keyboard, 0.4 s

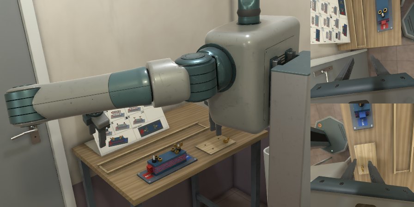R 211 772 1518, -1 100 0, -34 0 94, 46. L -289 634 1270, -15 88 45, 56 45 -70, 66. Base. Camera 864, -4 37 93, 100 9 0

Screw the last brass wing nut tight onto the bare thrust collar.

R> d38 f27 w21 q12
